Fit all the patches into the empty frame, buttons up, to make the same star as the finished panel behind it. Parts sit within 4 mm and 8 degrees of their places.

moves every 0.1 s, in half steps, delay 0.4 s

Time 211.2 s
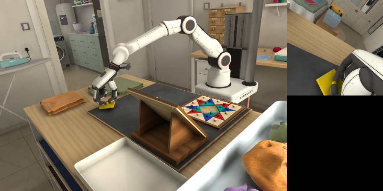C524 R437617503500600500412500453000t524550655i526580658m509562595r486559584l469558576e558529562

R606500475
R608500474
R605498476501502497500
R606498478
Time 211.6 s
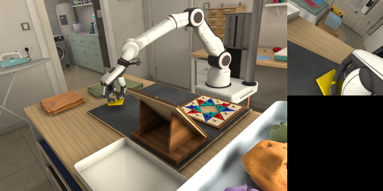C524 R453612500500600500412499453000t524550655i526580658m509562595r486559584l469558576e570520563

R608500477
R605500476
R605500476
R605498476
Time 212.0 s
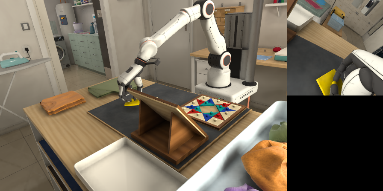C524 R475612494499600500411499454000t524550655i526580658m509562595r486559584l469558576e585511566

R608498474
R605498476
R608500477501502497500
R605500476
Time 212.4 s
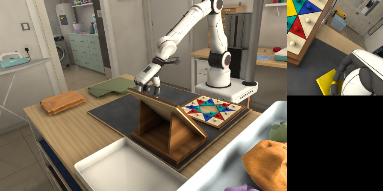C524 R498613489499600500411499454000t524550655i526580658m509562595r486559584l469558576e598506570

R605500476
R605500476
R605500476
R605498476
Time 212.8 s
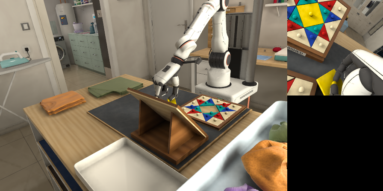C524 R521612483499600500411499455000t524550655i526580658m509562595r486559584l469558576e608504576

R604500474
R588504479502500496500
R570510483
R545510489
